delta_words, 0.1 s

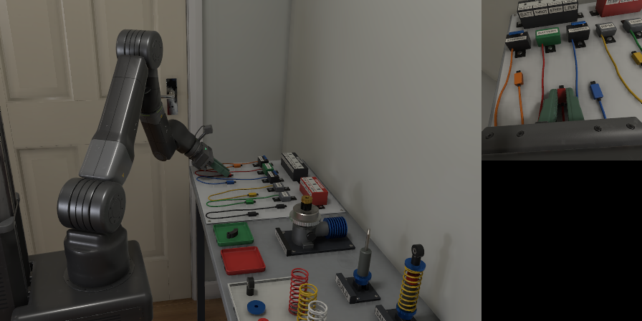R -36 659 1472, 77 63 9, 11 0 -99, 13. Base. Camera 1503, 1 39 92, 100 -2 0

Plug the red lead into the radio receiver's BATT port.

R up 9 close 13 B500500500
